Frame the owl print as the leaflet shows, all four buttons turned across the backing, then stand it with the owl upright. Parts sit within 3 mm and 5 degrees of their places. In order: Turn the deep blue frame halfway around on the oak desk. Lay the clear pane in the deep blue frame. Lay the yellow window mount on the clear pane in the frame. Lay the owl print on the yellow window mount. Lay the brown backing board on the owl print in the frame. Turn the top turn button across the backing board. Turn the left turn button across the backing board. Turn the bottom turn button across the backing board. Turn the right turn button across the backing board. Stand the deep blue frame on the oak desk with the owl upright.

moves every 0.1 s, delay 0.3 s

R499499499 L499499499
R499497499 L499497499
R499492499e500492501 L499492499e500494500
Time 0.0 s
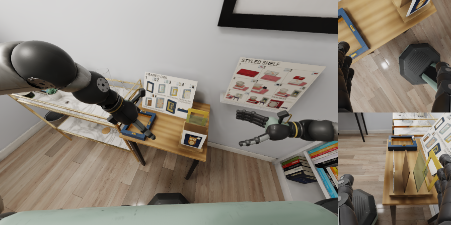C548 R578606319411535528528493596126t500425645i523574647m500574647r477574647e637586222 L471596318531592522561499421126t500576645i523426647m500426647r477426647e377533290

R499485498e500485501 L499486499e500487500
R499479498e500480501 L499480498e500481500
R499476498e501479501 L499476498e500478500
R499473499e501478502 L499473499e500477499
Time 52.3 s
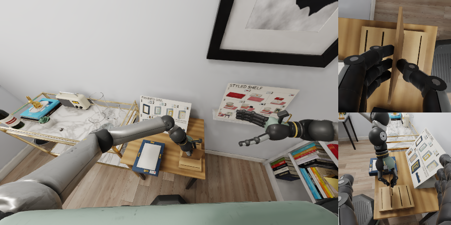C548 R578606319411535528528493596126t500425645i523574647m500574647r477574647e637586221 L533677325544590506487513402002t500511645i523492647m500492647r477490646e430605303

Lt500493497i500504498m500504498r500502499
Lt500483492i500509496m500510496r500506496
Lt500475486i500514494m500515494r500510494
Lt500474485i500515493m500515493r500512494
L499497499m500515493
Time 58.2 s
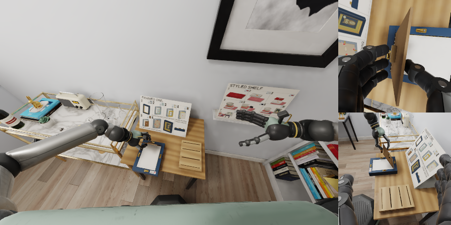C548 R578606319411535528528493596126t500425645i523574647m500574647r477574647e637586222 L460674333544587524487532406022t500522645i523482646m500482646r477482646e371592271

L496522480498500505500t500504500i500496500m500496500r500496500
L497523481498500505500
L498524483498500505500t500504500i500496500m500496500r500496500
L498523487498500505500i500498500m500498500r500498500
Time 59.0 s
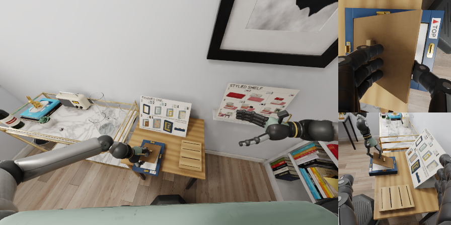C548 R578606319411535528528493596126t500425645i523574647m500574647r477574647e637586222 L457693316530594518483524404037t500529645i523474647m500474646r477474646e374599269

L499512495498500504500t500508499r500493500
L499505494499500503500t500505500r500497500
L498499491t500502500r500500501
L497494491t500497500r500501500
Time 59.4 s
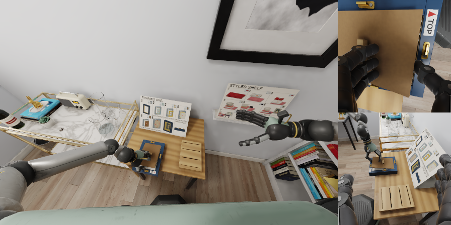C548 R578606319411535528528493596126t500425645i523574647m500574647r477574647e637586222 L456701314523596515481520404056t500540644i523466647m500466646r477466646e378603271

L497491493t500495500
L497491496t500495501r500501500
L498493498
hold
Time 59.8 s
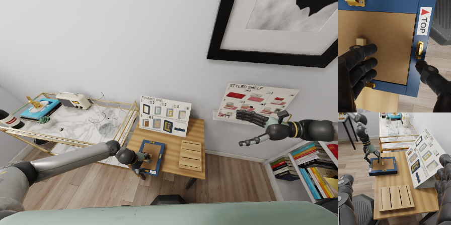C548 R578606319411535528528493596126t500425645i523574647m500574647r477574647e637586222 L455700310521597515481519404058t500541644i523465646m500465646r477465646e377602270

hold
Lt500499500
hold
L502498497503500500500t500497500i500503500m500502500r500503500e499498500
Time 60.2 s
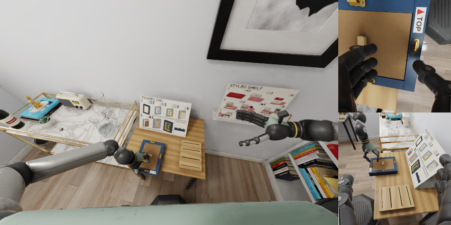C548 R578606319411535528528493596126t500425645i523574647m500574647r477574647e637586222 L455698310521597515481519404054t500537645i523465646m500465646r477465647e376602269

L506497493507500500500t500494499
L510497488510500500500t500498500i500501500m500501500r500502500
L514498485513500499500t500498500i500501500
L512502488512500499500t500491498i500505499m500505499r500505499
L505509495t500499500i500502500m500501500r500502500
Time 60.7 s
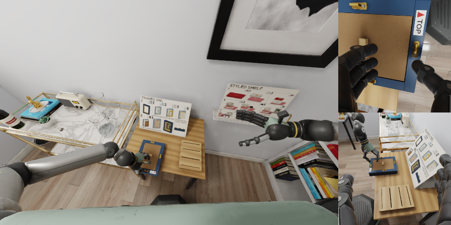C548 R578606319411535528528493596126t500425645i523574647m500574647r477574647e637586222 L458697308521595523481527406050t500534645i523467647m500467646r477467647e375602266

L503510504502500500500t500497500i500502500m500502500r500502500
L503505512501500500500t500503501i500499501m500500501r500499501
L501501516i500499500r500499500
L497501517
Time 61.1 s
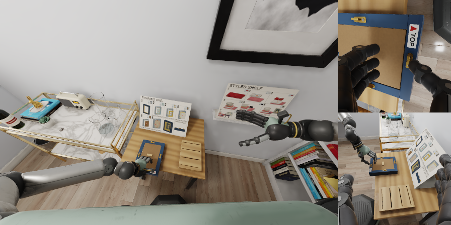C548 R578606319411535528528493596126t500425645i523574647m500574647r477574647e637586222 L461700306521592533481537409044t500530644i523470646m500469646r477470646e375605263

L497498516
L499492514t500502500
L508489514
L518489517t500501500e515505520
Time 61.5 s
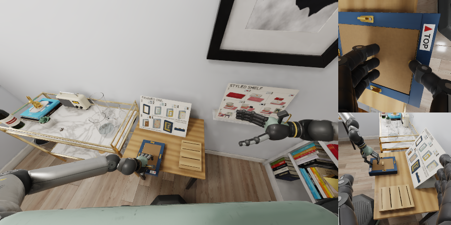C548 R578606319411535528528493596126t500425645i523574647m500574647r477574647e637586222 L462701313521592533481537409046t500532645i523469646m500469647r477469647e377605265

L528493521e524510525
L536497525t500499500e533514527
L540499526e538515527
L539500525e539513525
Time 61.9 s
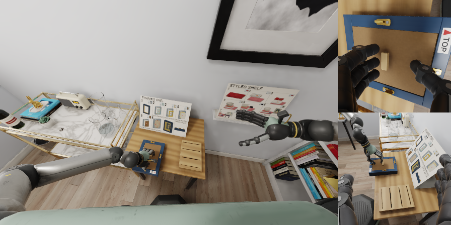C548 R578606319411535528528493596126t500425645i523574647m500574647r477574647e637586222 L467696320521592534481538409047t500533645i523469646m500469647r477469647e383607273

L528504518
L515509511
L500510505
L490506504
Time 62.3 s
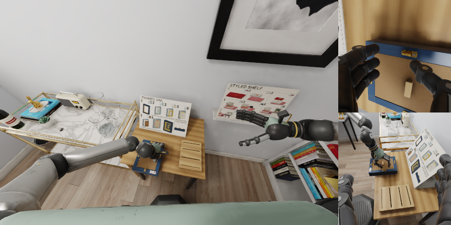C549 R578606319411535528528494596126t500425645i523574647m500574647r477574647e637586221 L484697331521592533481537409046t500533645i523469646m500469647r477469647e398613282

L484502502
L482501498
L482499496t500501500
L483496497
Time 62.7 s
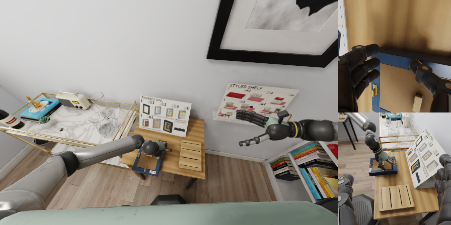C548 R578606319411535528528493596126t500425645i523574647m500574647r477574647e637586222 L484700334521592533481537409046t500532645i523469646m500469647r477469647e398613282

L486491503
L487488511
L488489524e500489511
L486494538e505489516
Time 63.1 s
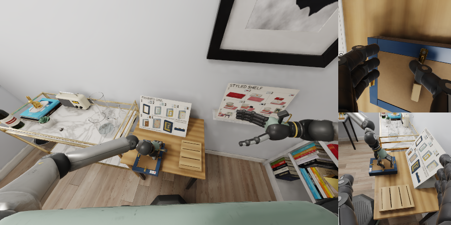C548 R578606319411535528528493596126t500425645i523574647m500574647r477574647e637586222 L476699334521592533481537409046t500532645i523469646m500469647r477469647e392611280

L485498546e510492518
L484500547e512493518
L486501540
L489504531
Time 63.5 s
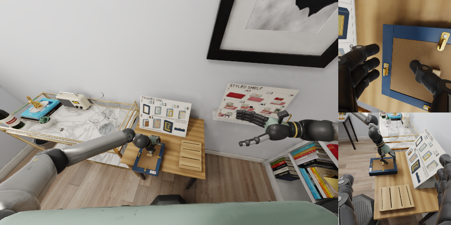C548 R578606319411535528528494596126t500425645i523574647m500574647r477574647e637586222 L470696349521592533481537409046t500533645i523469646m500469647r477469647e394607286

L492508517
L494510502
L496507494
hold
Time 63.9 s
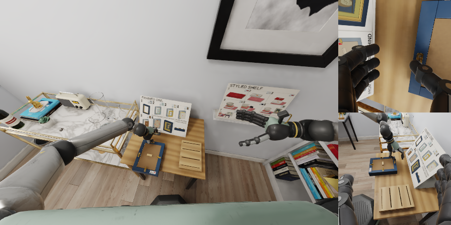C549 R578606319411535528528493596126t500425645i523574647m500574647r477574647e637586221 L466698363521592533481537409046t500533645i523469646m500469647r477469647e399605290

hold
L499500499
hold
hold
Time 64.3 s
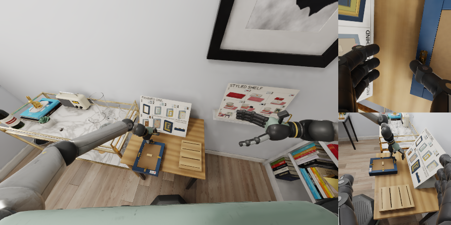C548 R578606319411535528528493596126t500425645i523574647m500574647r477574647e637586221 L465700362521592533481537409046t500532645i523469646m500469647r477469647e398606290

L498499491
L498499484
L500500481
L502499481
L501493483t500503501
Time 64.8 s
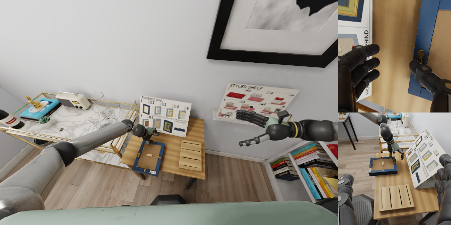C549 R578606319411535528528494596126t500425645i523574647m500574647r477574647e637586221 L464700359521592533481537409044t500531644i523469646m500469647r477469647e396606288

L496487487
L483490484e481491491
L471494478t500499500e473488484
L462496474t500499500
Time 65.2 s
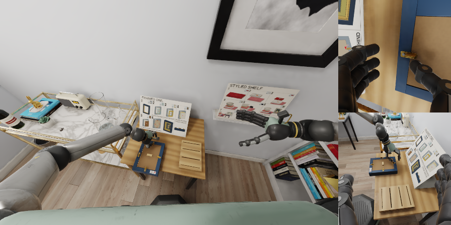C548 R578606319411535528528493596126t500425645i523574647m500574647r477574647e637586222 L465698352521592534481538409046t500533645i523469646m500469647r477469647e392606284

L459499472
L460501473
L466503476
L481508485
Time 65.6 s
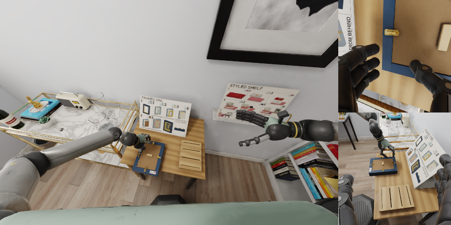C548 R578606319411535528528493596126t500425645i523574647m500574647r477574647e637586222 L448696340521592533481537409046t500533645i523469646m500469647r477469647e379601275

L495512493
L507509496
L514504497
L516500500
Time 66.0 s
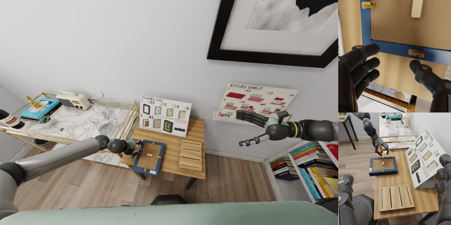C548 R578606319411535528528493596126t500425645i523574647m500574647r477574647e637586222 L441699335521592533481537409046t500533645i523469646m500469647r477469647e373599268

L516499503e509505511
L516496503e508503510
L513492499501500500500t500502500i500499500m500498500r500499500e504501505
L506489491504501498500t500503500i500498500r500498500
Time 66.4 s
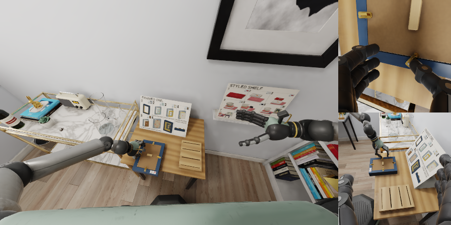C548 R578606319411535528528493596126t500425645i523574647m500574647r477574647e637586222 L447700335521592533481537409046t500533645i523469646m500469647r477469647e376601270

L498488482507502496500t500502500i500499500r500499500
L491491471511504493500t500504500i500496500m500496500r500496500
L486494465514506491500t500501500i500498500m500499500r500499500
L484495462517506491500t500505500i500495500m500496500r500496500
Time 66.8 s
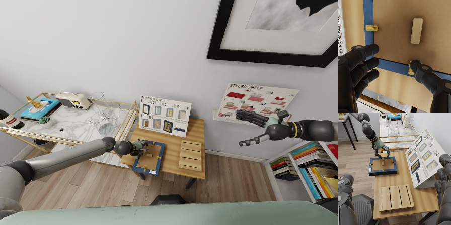C549 R578606319411535528528494596126t500425645i523574647m500574647r477574647e637586221 L450696330526588539480545413049t500534645i523468646m500467647r477467646e373600266

L484496463517506490500t500501500i500499500m500499500r500499500
L484497464517506490500t500505500i500496500m500495500r500495500
L484498465518505490500t500505500i500496500m500495500r500495500
L485505466518505491500
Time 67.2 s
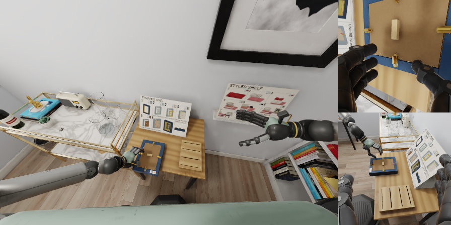C548 R578606319411535528528493596126t500425645i523574647m500574647r477574647e637586222 L445694317539575553480563425055t500537645i523464646m500465647r477465646e364593249

L486513468517506491500
L489520473516506491500m500499500e512524490
L490527476515505491500e519533492
L495531486513504493500
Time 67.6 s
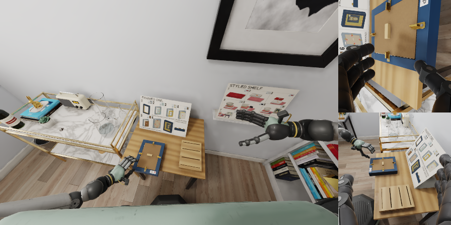C548 R578606319411535528528493596126t500425645i523574647m500574647r477574647e637586222 L439695304553554565485582444063t500541645i523461646m500460647r477460646e362594239

L499533493510504495500
L500528498507503496500
L500521499505501497500
L499511499
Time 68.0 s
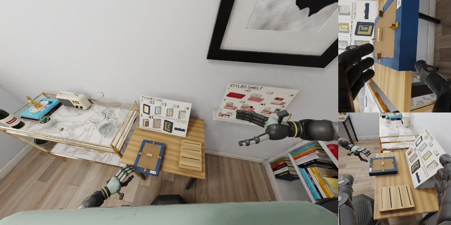C548 R578606319411535528528493596126t500425645i523574647m500574647r477574647e637586222 L437708297564534569491592462064t500542645i523461646m500460647r477460646e373610236

hold
hold
hold
L500492500497499502500
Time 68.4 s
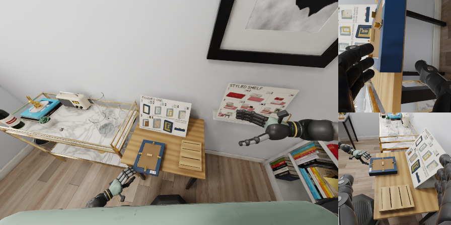C548 R578606319411535528528493596126t500425645i523574647m500574647r477574647e637586222 L437714297565530570493594467064t500542645i523461646m500460647r477460646e379617234

L500482500494498504500
L499473500490496506500
L500466500486495507500
L502463500485495508500
L505465502486495508500
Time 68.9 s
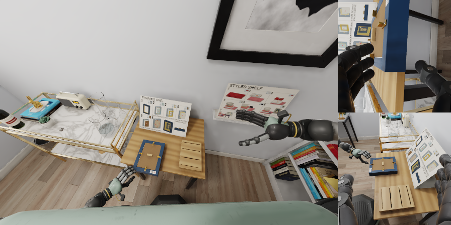C548 R578606319411535528528493596126t500425645i523574647m500574647r477574647e637586222 L437709297562537569490591460064t500542645i523461646m500460647r477460646e370607236

L515475511487496507500
L525484521487496507500e498493517
L532492528488496506500
L537496533488496506500
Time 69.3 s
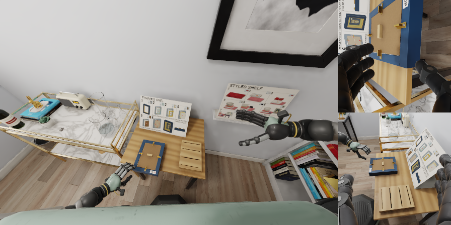C548 R578606319411535528528493596126t500425645i523574647m500574647r477574647e637586222 L440694300549561562483577438064t500542645i523460646m500460647r477460646e361591239

L538498532489496506500
L538497533489496506500
L537498532488497507500
L536498532488497507500
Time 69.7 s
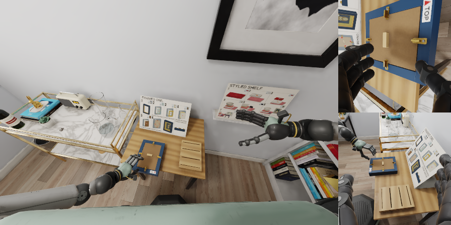C548 R578606319411535528528493596126t500425645i523574647m500574647r477574647e637586222 L455692313539575553481563425064t500542645i523460646m500460647r477460646e366598249

L537497533489496507500e542520551
L535499532489496506500t500498500i500502500m500502500r500502500e548518551
L529506526490497505500t500495500i500505500m500505500r500505500
L520514516493498504500
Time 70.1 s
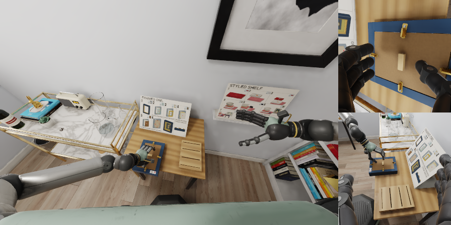C548 R578606319411535528528493596126t500425645i523574647m500574647r477574647e637586222 L469692325530585543480550416064t500542645i523460646m500460647r477460646e380607269

L510518506496499503500t500495500i500505500m500505500r500505500
L501519498t500495500i500505500m500505500r500505500
L494513492500500500500t500498500i500500501m500501500r500501500
L491504490t500493499i500503500m500504500r500504500
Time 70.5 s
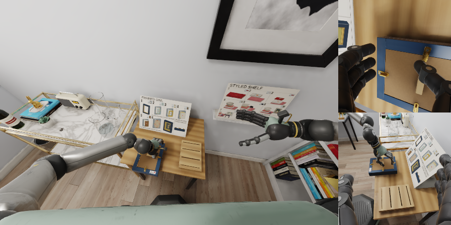C549 R578606319411535528528494596126t500425645i523574647m500574647r477574647e636586221 L480697335521592534481538409056t500538645i523465646m500464647r477464646e395613280

L489496494t500499500i500501500m500502500r500501500
L487491497501500499500t500499500i500503500r500502500
L482488492504501497500t500501500i500501500
L477489482508503495500t500501500i500499500m500499500r500499500
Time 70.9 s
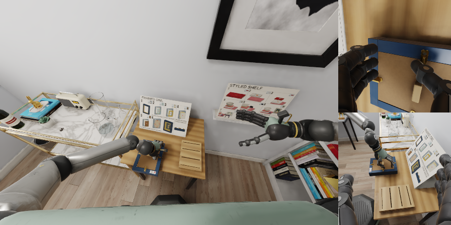C548 R578606319411535528528493596126t500425645i523574647m500574647r477574647e637586222 L478700333521592533481537409048t500533645i523467647m500467647r477467647e393613278

L470493472512505493500t500505500i500496500m500496500r500496500e456479462
L466495467515506491500t500502500i500498500m500498500r500499500e456476455
L463495465517506490500t500505500i500496500m500496500r500496500e461476452
L463495466517505490500t500502500i500499500m500499500r500499500
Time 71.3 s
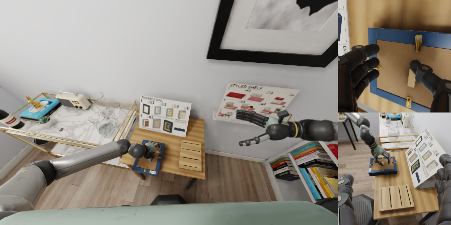C549 R578606319411535528528494596126t500425645i523574647m500574647r477574647e637586221 L470695328527588540480546413048t500533645i523468647m500468647r477468647e379607267

L464496467517505491500t500505500i500496500m500496500r500495500
L466499468517506491500t500505500i500495500m500495500r500495500
L466507468517506491500
L469514470517506491500
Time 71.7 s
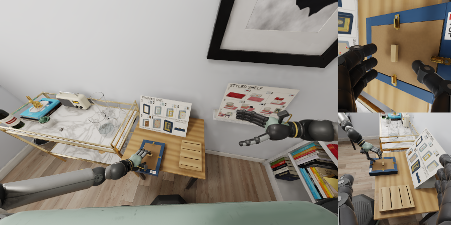C548 R578606319411535528528493596126t500425645i523574647m500574647r477574647e637586222 L453693312544570557481569430055t500537645i523465647m500465647r477464647e365597248

L473521474516505491500
L479526479515505491500
L488531487512505493500
L496533494510503495500
